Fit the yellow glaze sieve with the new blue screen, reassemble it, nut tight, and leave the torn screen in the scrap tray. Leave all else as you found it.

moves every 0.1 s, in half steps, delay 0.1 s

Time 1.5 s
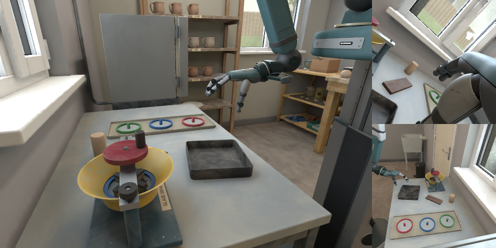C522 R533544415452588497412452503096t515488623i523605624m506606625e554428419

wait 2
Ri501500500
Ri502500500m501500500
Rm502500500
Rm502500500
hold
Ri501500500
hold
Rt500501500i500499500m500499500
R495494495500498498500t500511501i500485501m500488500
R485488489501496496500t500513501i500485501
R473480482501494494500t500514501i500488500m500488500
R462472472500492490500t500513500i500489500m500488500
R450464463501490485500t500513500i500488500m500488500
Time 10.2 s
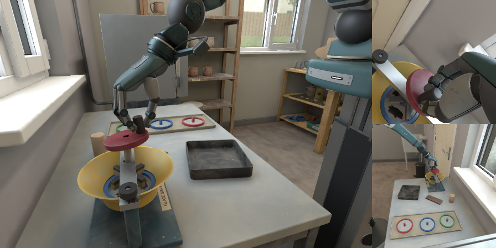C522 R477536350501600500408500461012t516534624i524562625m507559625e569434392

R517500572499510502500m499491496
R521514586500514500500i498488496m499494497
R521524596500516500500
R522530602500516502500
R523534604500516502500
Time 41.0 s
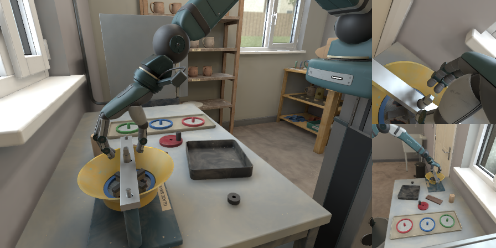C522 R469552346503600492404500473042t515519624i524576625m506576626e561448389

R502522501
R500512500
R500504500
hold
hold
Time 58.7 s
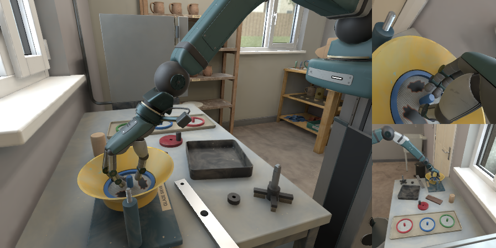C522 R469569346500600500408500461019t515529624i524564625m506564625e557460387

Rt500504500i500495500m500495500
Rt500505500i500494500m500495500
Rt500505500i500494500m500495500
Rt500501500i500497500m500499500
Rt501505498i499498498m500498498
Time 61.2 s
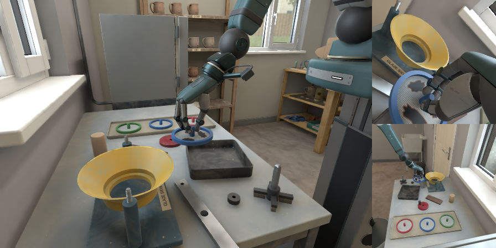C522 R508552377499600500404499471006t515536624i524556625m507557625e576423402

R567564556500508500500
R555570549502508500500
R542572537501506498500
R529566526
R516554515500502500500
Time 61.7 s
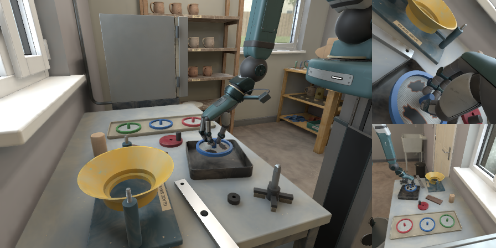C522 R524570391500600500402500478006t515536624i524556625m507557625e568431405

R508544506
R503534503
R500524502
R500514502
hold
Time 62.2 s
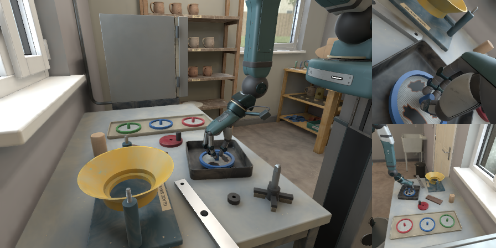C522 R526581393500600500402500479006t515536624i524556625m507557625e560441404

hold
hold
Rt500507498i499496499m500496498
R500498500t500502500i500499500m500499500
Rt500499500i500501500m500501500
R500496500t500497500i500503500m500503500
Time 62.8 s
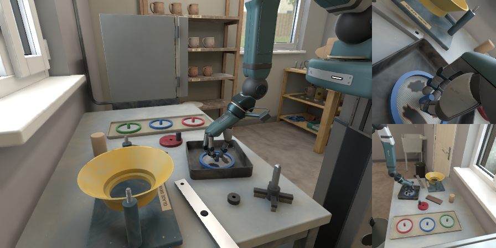C522 R526582393500600500402500479008t515534624i525557625m507557626e560441404

R500488500t500496500i500505500m500505500
R499480502t500490500i500511500m500511500
R496468509500502500500t500493500m500509500
R490462519500506500500i499506500
R476464537500512500500
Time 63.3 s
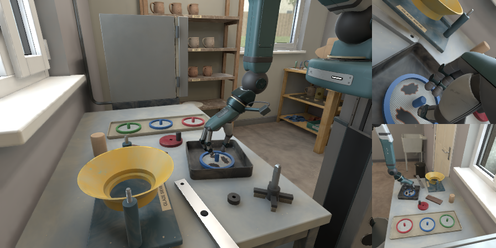C522 R525576394500600500402500480027t515526624i524568625m507568625e562437405

R464470554500516500500
R453474571500518500500
R448478584500522500500
R444482592500522500500
R442486594500522500500
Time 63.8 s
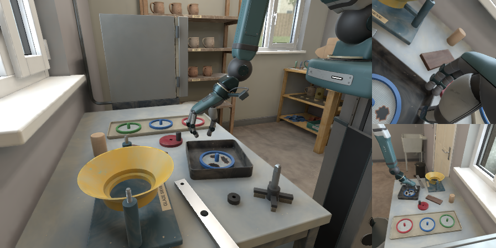C522 R514569411500600500400500497028t515525624i524568625m507569625e566431415

R442490594500520500500
R442492594500518500500
R442492594500518500500
R442494594500518502500
R442496594500516502500
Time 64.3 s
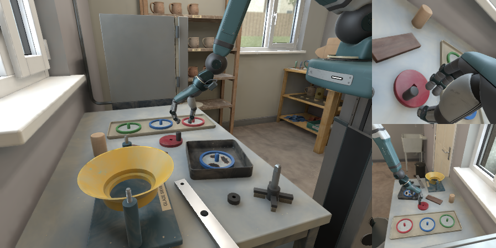C522 R498567435501600499401501515029t515525624i524568625m507569625e564434428

R442496594502514500500
R444498594502514500500
R444500594500514502500
R445502589500514502500
R450504582500510502500
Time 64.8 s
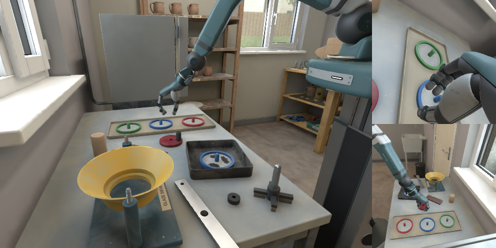C522 R482566459500600499404500529029t515525624i524568625m507569625e561442439

R459506569500508502500
R466506557500506502500
R477508541500504500500
R486510526500502500500
R493508512500502502500
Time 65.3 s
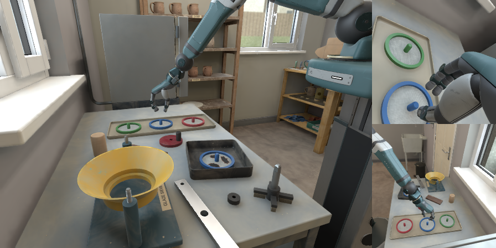C522 R472568474501600500406501535029t515525624i524568625m507569625e558451446

hold
hold
hold
R502508500
R504518499
R503532497
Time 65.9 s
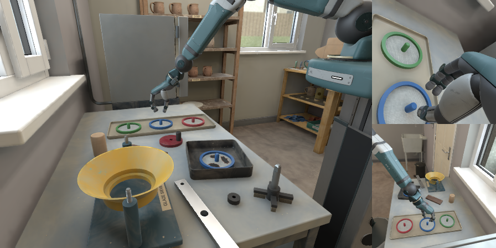C522 R472569475500600500407500536029t515525624i524568625m507569625e557453447

R501540498500498500500
R500540500
R500536500
R502528500500500500500
R500518500
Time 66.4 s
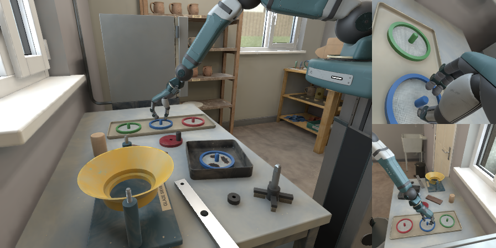C522 R472579475500600500406500535029t515525624i524568625m507569625e555460448

R500508500
hold
hold
R500500500
Rt500505500i500495500m500495500
hold
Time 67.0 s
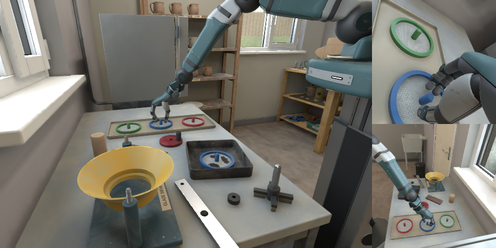C522 R472581475500600500406500535028t515525624i524568625m507569625e555462448

Rt500505500i500495500m500495500
Rt500504500i500495500m500494500
Rt500504500i500495500m500495500
Rt500504500i500495500m500494500
Rt500504500i500495500m500494500
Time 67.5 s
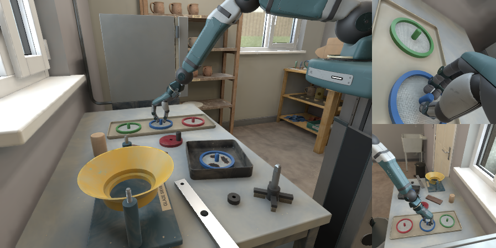C522 R472582475500600500406500535012t515533624i524560626m507560626e555462448

Rt500504500i500494500m500494500
Rt500502499i500499499m499499499
Rt500506498i499498499m499498498
Rt501511496i499497498m499497497
Ri499495498m500496498
R500498500t501510497m500495498
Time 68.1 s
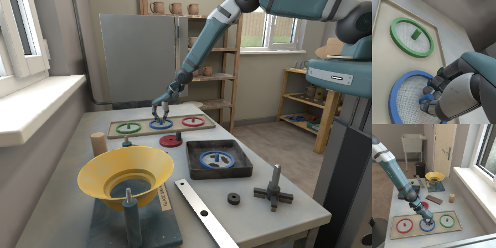C522 R472582475500600500406500535006t515535624i524557625m506556625e555462448

R500490500i499494498
R500480500
R500466500
R500456498
R499446488500498500500
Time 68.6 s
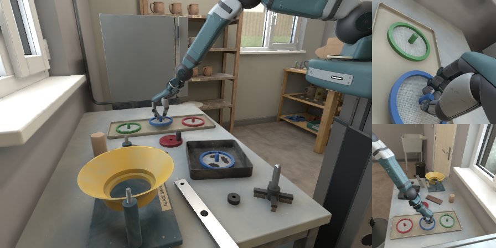C522 R472576475500600500406500535006t515536624i524557625m506556625e555459447

R500440473500496500500
R499438451500492500500
R498442431500488498500
R496446415500486498500
R496450404500484500500
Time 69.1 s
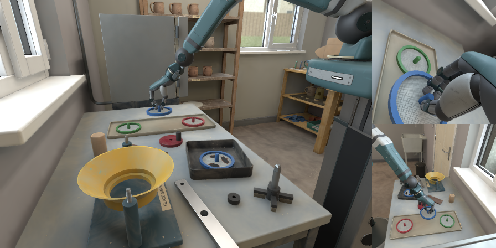C522 R472561463500600500404500528006t515536624i524557625m506556625e559446442

R497452400500484500500
R496456398500482500500
R495460394500482500500
R497464394500482498500
R497466392500482498500
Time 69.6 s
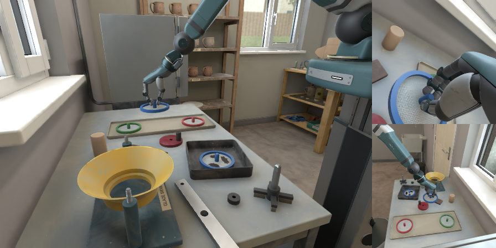C522 R472549436500600500401500512006t515536624i524557625m506556625e563436429

R497470392500482500500
R497474392500482500500
R497476392500482500500
R494476390500482500500
R496480388500482500500
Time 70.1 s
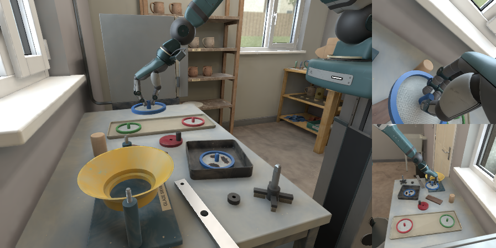C522 R471542408500600500400500495006t515536624i524557625m506556625e566431417

R496486388500482500500
R498490387500482500500
R498496387500482500500
R498500387500482500500
R496508390500482500500
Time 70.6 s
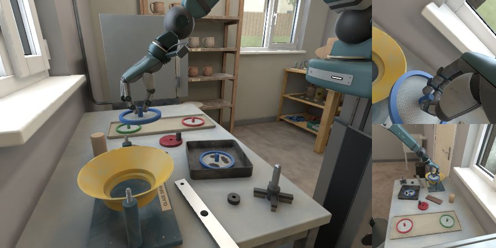C522 R470539379500600500403500477006t515536624i524557625m506556625e566432405

R497518392498484500500
R498532398498484500500
R498544408499486502500
R499556428499490502500
R500562449500492500500
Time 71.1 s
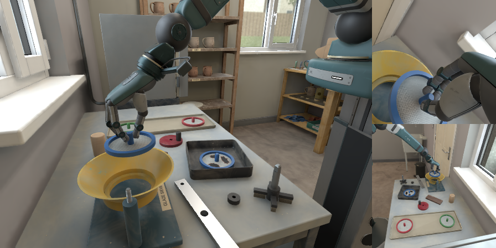C522 R470547352500600500407500464006t515536624i524557625m506556625e563442393

R501558469
R501550485
R501538494i498494498m500497499
R501526498499500502500
R502512500
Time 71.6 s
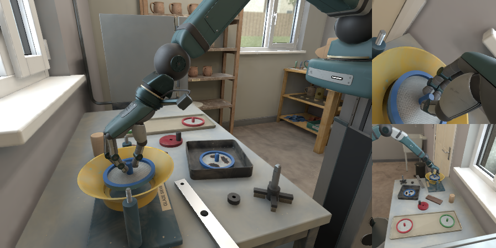C522 R470561346500600500408500461006t515536624i524557625m506556625e559453388

hold
R500500500
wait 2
R498506500501498504500
R498514499501496506500
R500522498501496504500
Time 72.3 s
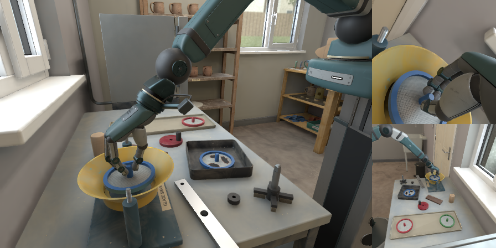C522 R470562346498600500408499460006t515536624i524557625m506556625e558455388

R500526498
R500524500
R500518502
R500508502
hold
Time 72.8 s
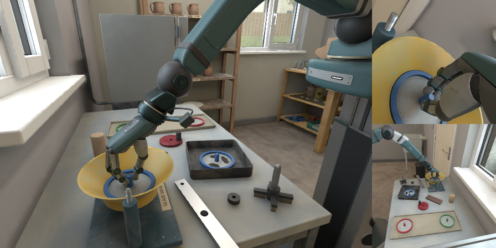C522 R469569346497600500409497459006t515536624i524557625m506556625e557459387

hold
Rt500505499i499497499m500498499
R500498500t500499500i500499500m500499500
Rt500498500i500502500m500502500
R500496500t500496500i500504500m500505500
R500488500t500490500i500511500m500513500
R502478500i500510500
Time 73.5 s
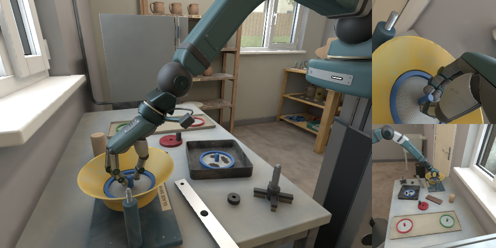C522 R469568346497600500409497459013t515532624i524560625m507560625e557459387

R506464501t500495500i500506500m500507500
R513452501
R533448502500498500500
R556452503m500499500
R577460504500496498500
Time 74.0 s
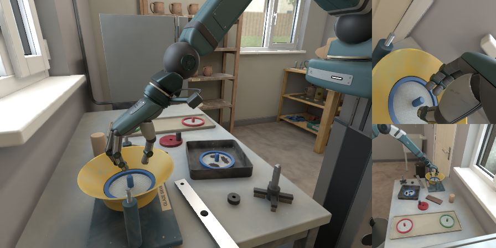C522 R474557346496600500409497458029t515525624i524568625m507569625e561449388

R594468504501494498500
R604478504501494498500
R608486503500494498500
R610494504501492498500
R610498504501492498500
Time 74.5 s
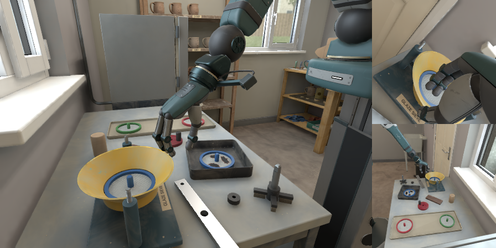C522 R501551348497600500412497453028t515525624i524568625m507568625e573431390

R610502502501492496500
R610504502501490496500
R610508502501490498500
R608510503500488498500
R603514502500488498500
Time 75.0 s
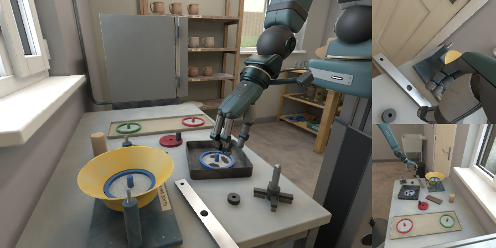C522 R530552350499600500416499445028t515525624i524568625m507568625e584421390

R597516501501488498500
R581516501501490498500
R566516501500492498500
R547516499500494498500
R531514499
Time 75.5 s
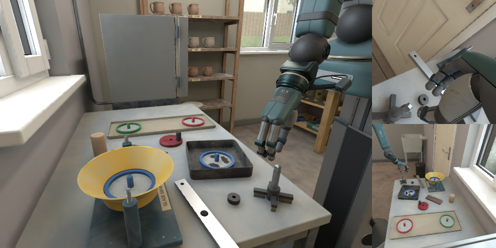C522 R552556351499600500422499438028t515525624i524568625m507568625e590418387

R514510499501498498500
hold
R500500500500500500500
R500498500
hold
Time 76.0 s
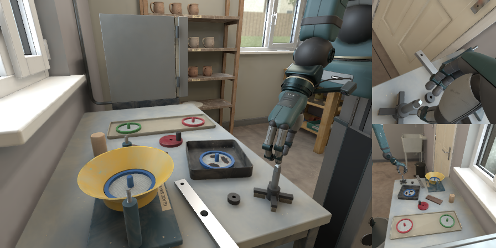C522 R554557351500600500423500437028t515525624i524568625m507568625e590419385

R500502500
R500510498
R501520498
R501532498
R500542500
R500550500
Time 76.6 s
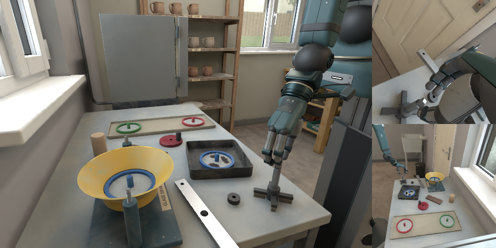C522 R554561351500600500423500437028t515525624i524568625m507568625e587422383

R500552500
R500546500
R500536500
R500526500
R502518501
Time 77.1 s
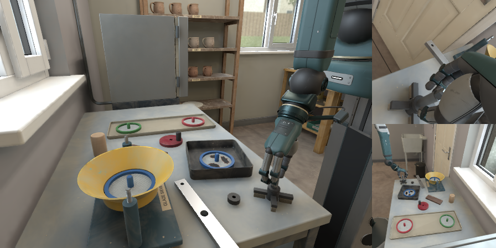C522 R554574351500600500423500437028t515525624i524568625m507568625e580433376

R502510501
hold
R500500500
hold
Rt500505500i500495500m500495500
hold
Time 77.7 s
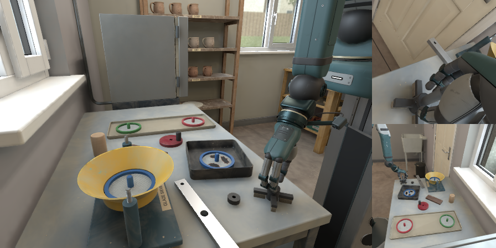C522 R554576351500600500423500437028t515525624i524568625m507568625e578435375

Ri500494500m500495500
Rt500504500i500494500m500494500
Rt500504500i500494500m500495500
Rt500504500i500494500m500494500
Rt500504500i500494500m500494500
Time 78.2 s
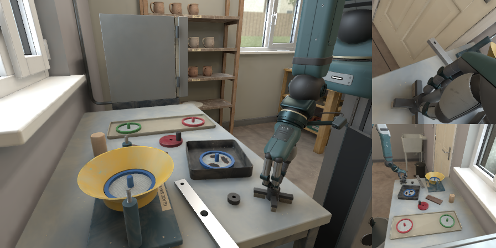C522 R554576351500600500423500437012t515532624i524559626m507559626e578435375

Rt500499500i500494500m500499500
R500500500t500502499i500498499m500498499
Rt501508498i499498499m500496498
Rt501511497i499498498
Rm499496498
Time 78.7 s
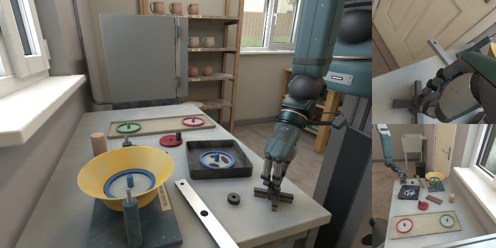C522 R554576351500600500423500437008t515533624i524555626m507557626e578435375

R500498500i499496499m499495498
R500490500i499495499
R498480500
R494468499
R485456499500502500500
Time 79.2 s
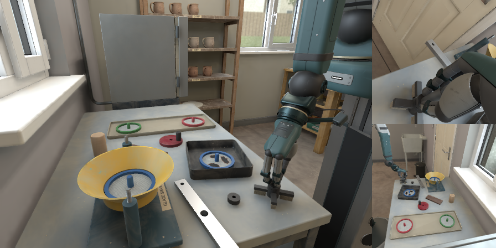C522 R554573351500600500423500437007t515534624i524555626m506557626e579434376

R467448500500506500500t500510497i499495498m500494497
R448442498500508500500t501511497
R429440496500510500500t501512497i499494498m500493497
R415440496500512500500
R404442496500512500500
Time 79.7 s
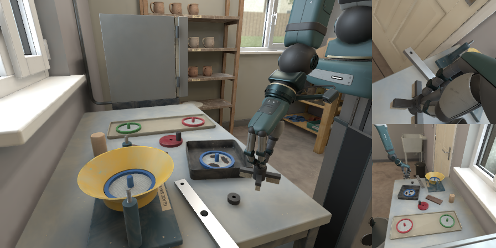C522 R541559350500600500419500442007t515534624i524555626m507557626e584423385

R401446497500512500500t501512496
R399452498500510500500
R395456499500510502500
R394460497500510502500
R392466497500510500500
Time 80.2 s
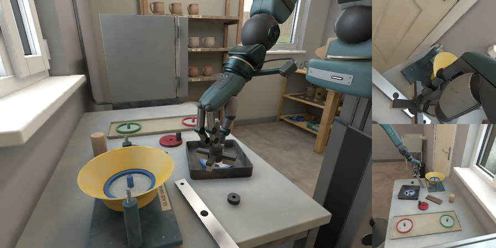C522 R514546348501600500413501451007t515534624i524555626m507557626e583421391

R392472497500508500500
R390478498500508502500
R390488498499508502500
R394500497499508502500
R407514498500506502500
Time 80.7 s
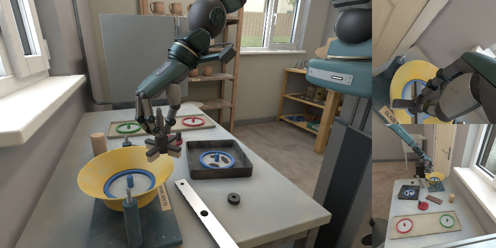C522 R485540346501600500409501458007t515534624i524555626m507557626e573430391

R423528498500504502500
R448538498
R469544499
R485538499
R494526501
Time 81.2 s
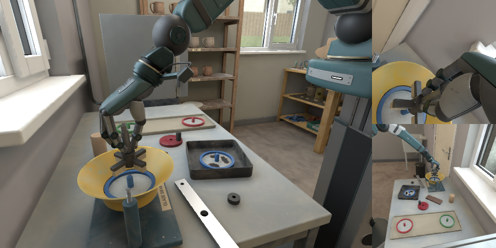C522 R470549345501600501408501460007t515534624i524555626m507557626e562446389

R500514500
R500504500498502500500
hold
R500498500500500500500
R502500501
R500504502499500504500
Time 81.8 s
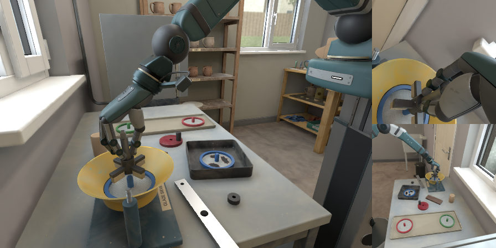C522 R469552345500600500408500461007t515534624i524555626m507557626e561449389

R501512504498500507500
R501522504
R500528502
R500530500
R500528500
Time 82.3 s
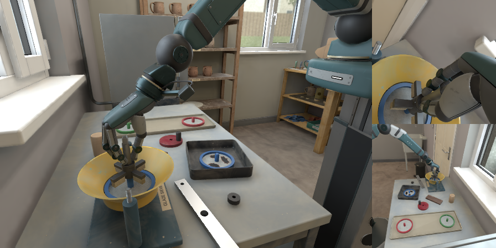C522 R469556346497600499408497461007t515534624i524555626m507557626e560450389

R500524500
R500518500
R500508500
hold
hold
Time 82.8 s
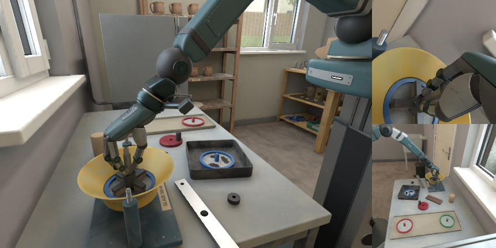C522 R469561346497600499408497461007t515534624i524555626m507557626e559454388

Rt501506499i499497499m499496499
R500498500t500501500i500499500m500499500
Rt500498500i500502500m500502500
R500496500t500496500i500504500m500504500
R500488500t500490499i502515500m500512499
